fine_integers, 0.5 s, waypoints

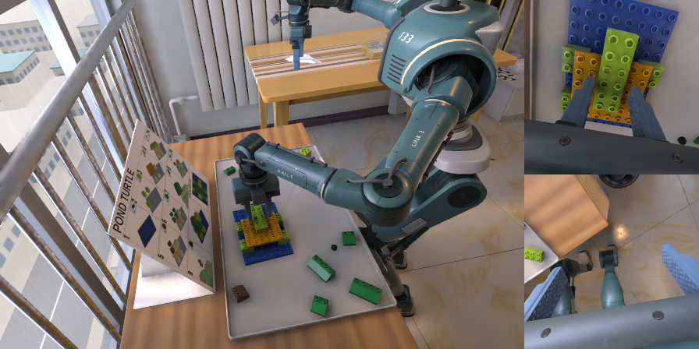R 420 -219 255, 0 0 -100, 0 -100 0, 110. L 460 376 72, 0 0 -100, -92 -40 0, 40. Base. Camera 286 943 700, 20 -74 -64, -98 -19 -8
41986,-21946,25502,-31415,5,-3,11000,45998,37626,7200,-26270,17202,24,3955,0,0,0

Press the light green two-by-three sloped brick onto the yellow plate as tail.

42028,-21951,25500,-31413,6,-2,11000,46773,28604,9200,-21493,22886,-6,3955,-38,-4,2
